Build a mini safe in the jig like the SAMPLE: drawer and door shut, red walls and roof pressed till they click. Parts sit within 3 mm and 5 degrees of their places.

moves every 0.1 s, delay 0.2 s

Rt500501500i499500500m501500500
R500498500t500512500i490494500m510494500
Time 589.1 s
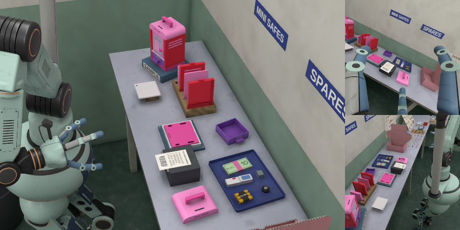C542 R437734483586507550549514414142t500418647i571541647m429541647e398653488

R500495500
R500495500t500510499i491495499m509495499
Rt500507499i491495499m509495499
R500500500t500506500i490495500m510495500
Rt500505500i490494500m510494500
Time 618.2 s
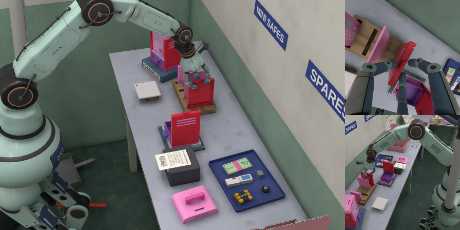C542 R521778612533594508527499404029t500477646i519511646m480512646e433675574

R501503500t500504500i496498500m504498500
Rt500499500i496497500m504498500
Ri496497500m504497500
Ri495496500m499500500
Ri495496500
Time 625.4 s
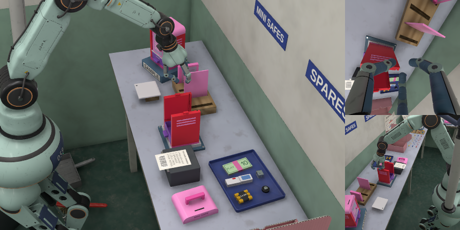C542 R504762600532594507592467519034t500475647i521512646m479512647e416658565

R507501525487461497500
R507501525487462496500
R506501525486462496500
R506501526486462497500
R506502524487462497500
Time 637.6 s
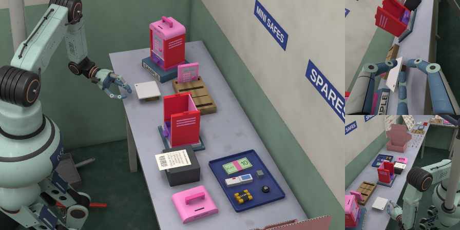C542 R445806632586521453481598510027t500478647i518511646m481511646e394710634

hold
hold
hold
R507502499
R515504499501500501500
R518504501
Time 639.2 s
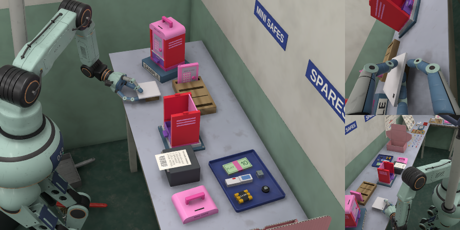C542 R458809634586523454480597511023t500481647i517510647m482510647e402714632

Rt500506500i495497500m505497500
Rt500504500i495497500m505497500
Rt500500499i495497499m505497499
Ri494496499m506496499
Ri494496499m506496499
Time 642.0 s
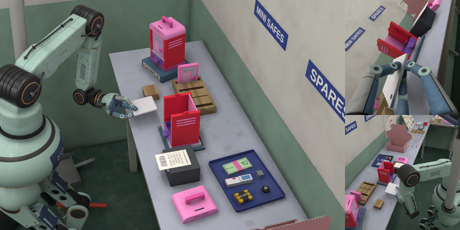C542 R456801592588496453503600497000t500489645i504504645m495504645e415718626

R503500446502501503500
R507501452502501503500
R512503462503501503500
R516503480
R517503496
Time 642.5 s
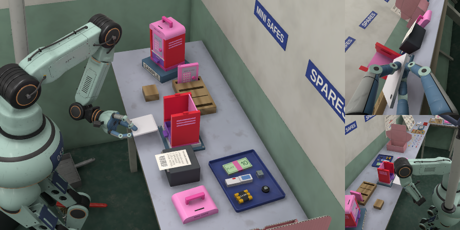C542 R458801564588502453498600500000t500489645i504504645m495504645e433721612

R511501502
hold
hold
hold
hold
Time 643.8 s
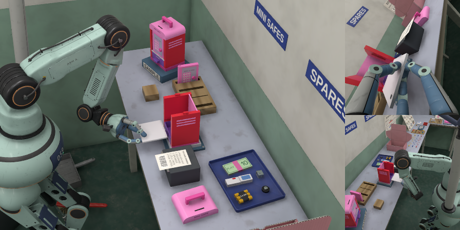C542 R467802559588510453491599504000t500489645i504504645m495504645e440715601

R507500502
R507500502
R506500501
R505499501
hold
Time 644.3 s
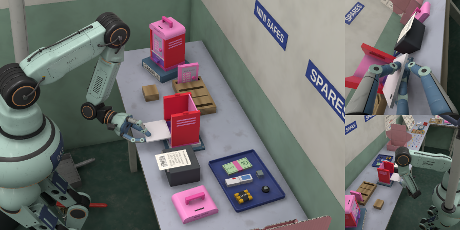C542 R471803560587513453488599506000t500489645i504504645m495504645e440712599

R501500500
hold
hold
R506500502
R512500504
R517500504
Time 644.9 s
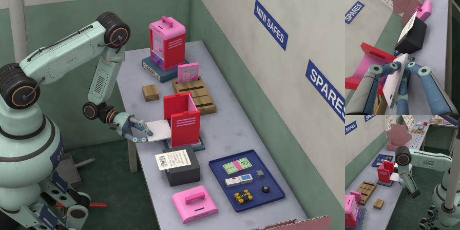C542 R472802560587513453488599506000t500489645i504504645m495504645e441711598

R518500505
R516500505
R513500503
R507500502
R502500501
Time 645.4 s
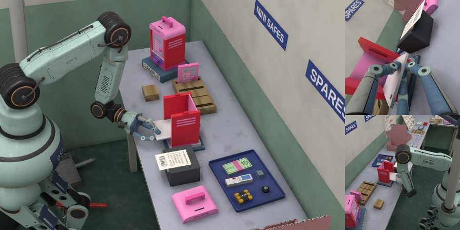C542 R480802563587513453488599505000t500489645i504504645m495504645e442709596

hold
hold
Rt500519489i477486481m523486481
Rt500499500i499500500m501500500
Rt500498500i502501500m498501500
Rt500497500i503502500m497502500
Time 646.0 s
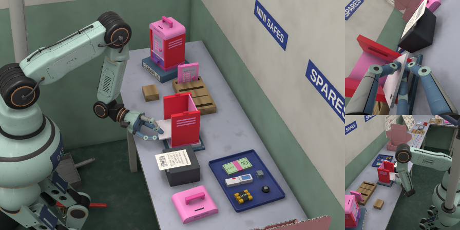C542 R482802563587513453488599505000t500489645i505504646m495504645e442709595

Rt500498499m497501499
hold
Ri501500500
Rt500502500
R496500499t500503500
R488500497
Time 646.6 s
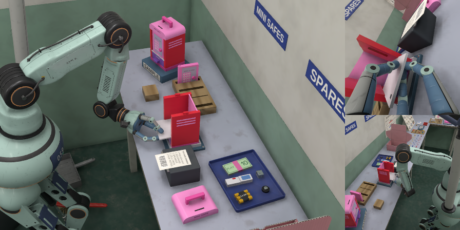C542 R482802563587513453488599505009t500484645i508506646m491506645e442709595

R483499496501500503500
R484496496505500508500
R489493498508500512500
R494491500509500515500i500500499m501500500
R503492502508500513500
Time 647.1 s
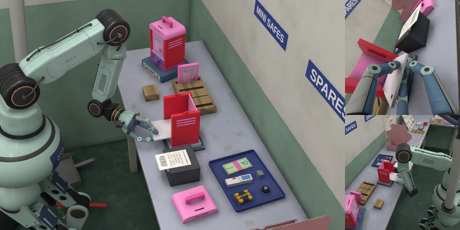C542 R476802562587519454483598509008t500486646i509507646m490507645e440705596

R513496504
R520499505501501502500t500502499m500498500
R523500507m500497500
R519500506501500501500
R514500503
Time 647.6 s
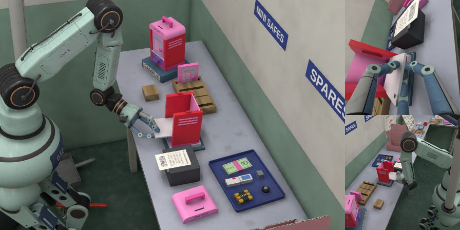C542 R478800563582538457467593518009t500485646i508507645m492509646e437690589

R509500502t500502499m500497499
Ri500499500
hold
Ri501499501m499498500
hold
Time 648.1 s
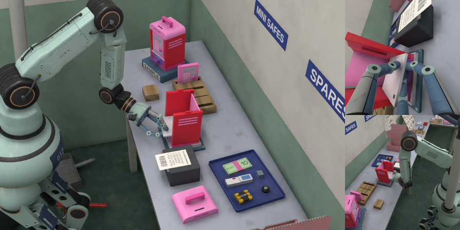C542 R486800565581539457466592518008t500486645i509507645m491507645e437689587

Ri500498501
Ri500498500
R499500499499500498500
R498502498497500496500
R496504498496500494500t500502499i500499499
R495505498495500492500
R494505497495500491500
R494505497495500491500m500498499
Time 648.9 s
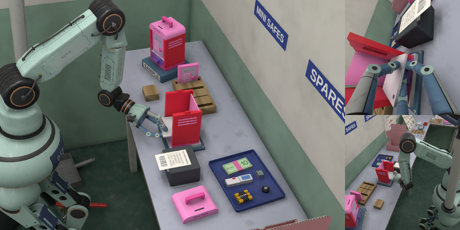C542 R485800565583533455471595515008t500486645i509507646m491506646e439694589

R495504497495500492500
R495504497495500493500
R497503498497499495500i499498499m501500499
Rm502500499
R500501500499500500500t500503499
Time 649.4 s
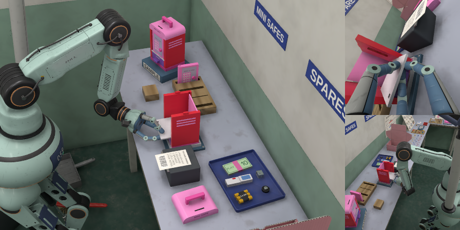C542 R483802563587517453485599507008t500486645i509507646m490505645e442707594

hold
hold
Rt500503499i499499500m501500500
hold
R498500500t500497500i508504500m492504501
R496500499t500495500i511504500m491504501
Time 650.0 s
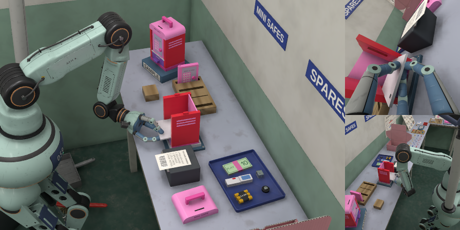C542 R482803563588513454488599505008t500487645i509506646m491506645e443709594

R496500499t500494500i511504500
Rt500495501i505502501
Ri501501501
Ri499500501
hold
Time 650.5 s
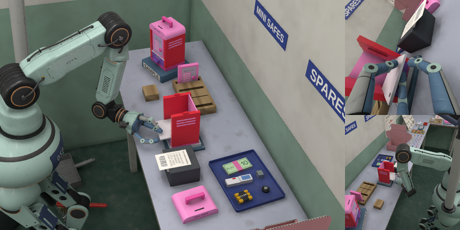C542 R481803563588513454487599505026t500480646i519511647m482510646e442709595

hold
R495500498
R489499497
R485499496501500501500
R484498496502500502500
R490496498504501506500
R496493500506501510500
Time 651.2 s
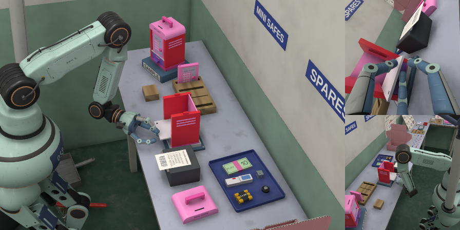C542 R477802562588514454487599506026t500479646i518510647m482510646e442709596

R499492501506501511500
R500493501506501511500
R501495501505501509500
R501496501503500506500
R506498502502500503500
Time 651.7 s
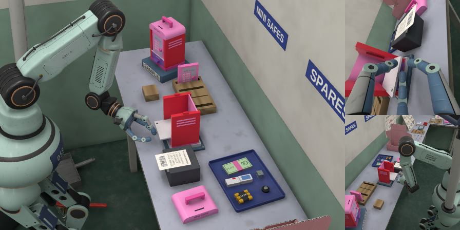C542 R474800561583533455471595515026t500479646i518510647m482510646e437694592

R512499503
R516500503
R517500504
R516499504
R514499504
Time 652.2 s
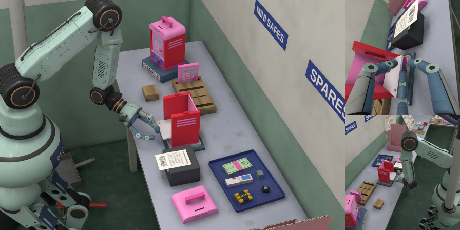C542 R478799563581539456466592518026t500479646i518510647m482510646e436688588

R511500503
R508500502
R504500501
hold
hold
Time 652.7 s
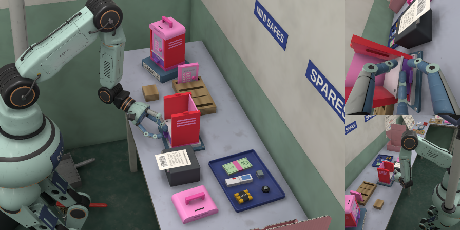C542 R485799564581539456466592518026t500479646i518510647m482510646e437688587

R491497498501501500500t500493501i505503500m493503501
R482493495502503499500i506504500m493504501
R480488495507511496500t500494500i505503500
R482484495513520493500
R487480497517528490500
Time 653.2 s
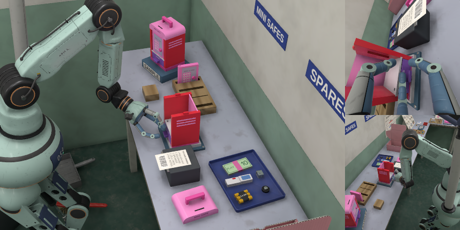C542 R482797563580539455467592520035t500474647i522512647m478513647e435686587

R491479498519532489500
R494479499521534488500
R496479501521534487500
R498479502521534486500
R500480503521534486500
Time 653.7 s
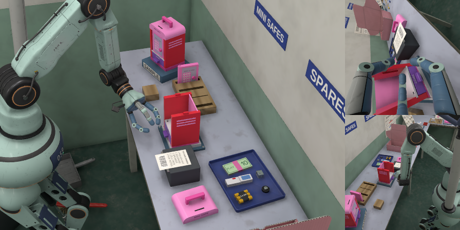C542 R474787561559544433503582557040t500472646i524514647m475514647e426675587

R502481503521533485500
R504481504521533484500
R506482505520532484500
R507483506520532484500
R508485507520532484500
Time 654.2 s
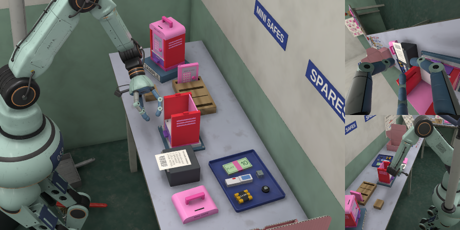C542 R473777562528562426562547563040t500472646i524514647m475514647e420665578

R509485507519532485500
R510486508519532485500
R511488509520532484500
R512489510520532484500
R513490511520532485500
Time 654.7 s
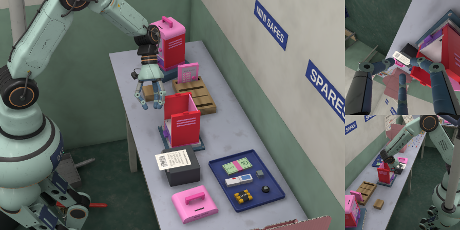C542 R477769566509582443597505522040t500472646i524514647m475514647e417659569

R513492512520532485500
R514493512520532485500
R514495512521532486500
R514497513522532486500
R514499514522532486500
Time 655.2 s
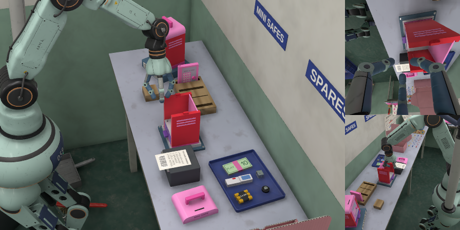C542 R484764574509596473589480459040t500472646i524514647m475514647e413655562

R514501514521531487500
R513503512519527489500
R511506510517522491500
R509512507511514494500
R507515504505506497500
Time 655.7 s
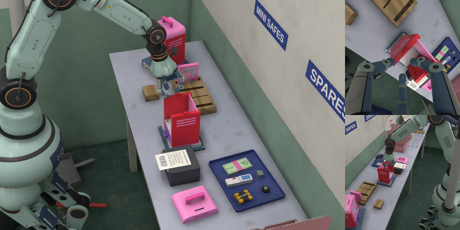C542 R492764582525597502545490411040t500472646i524514647m475514647e410653558

R504512503
R501504501
R499500500500500500500
hold
hold
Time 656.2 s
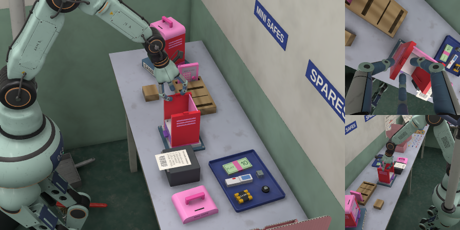C542 R496769584531595509532498405040t500472646i524514647m475514647e413655558

hold
R501507500499500499500t500502500i496498499m504497499
R501513499t500509497i488493495m512493495
R502516500t500503499i495497498m505497498
R504516500500501499500t500509497i489494495m511494495
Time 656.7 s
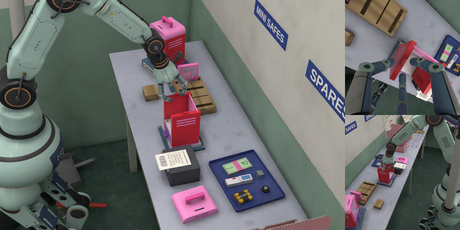C542 R496771584531595508532497405037t500473646i522513646m477513647e413655558

R505516501t500497502i506503503m495503503
R504513501
R502508501t500494502i509505504m493504503
R501502500t500498501i504502501
Ri501501500
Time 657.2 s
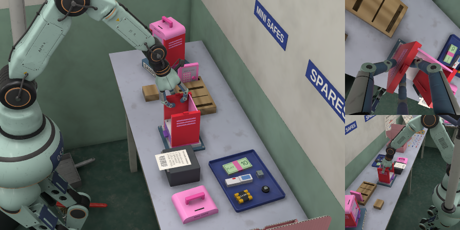C542 R498779584532594507531497405031t500476646i520512646m480512646e419659560

hold
Rt500506500i495497500m504498500
hold
Rt500506500m504498500
Rt500506500i495497500m504497500
Rt500506500i495497500m504497500
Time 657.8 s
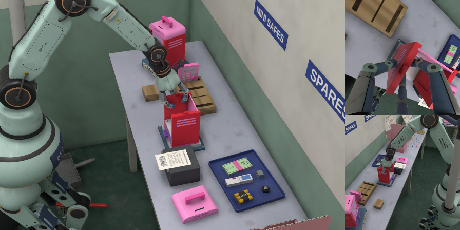C542 R498779584532594508531497405030t500477647i520512647m480512647e419659560

Rt500501499i495497499m504497500
Ri494496499m501500500
Ri494495499
Ri495496499
Ri494496499
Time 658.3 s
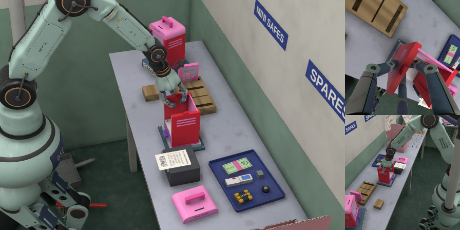C542 R498779584532594508531497405020t500481647i514509647m485509647e419659560

Rt500501500i494496499
Ri494495499
Ri494495499
Rt500509497i490492494m509495496
Rt500524488i474483478m526484482
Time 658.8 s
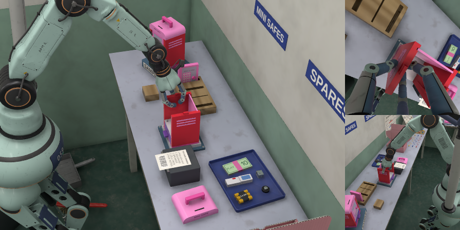C542 R498779584532594508531497405017t500480647i509507648m485509647e419659560

Rt500535476i463476458m537478465
Rt500538472i464474454m535479463
Ri464474456m535479463
hold
hold
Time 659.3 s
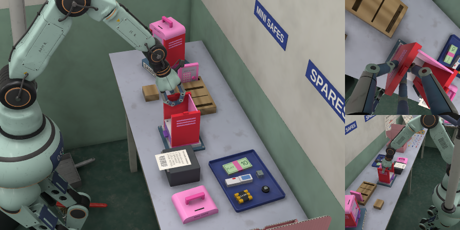C542 R498779584532594508531497405006t500483646i503506645m493506643e419659560

R500502500
R501505499
R500506499
R500507499
R500507499
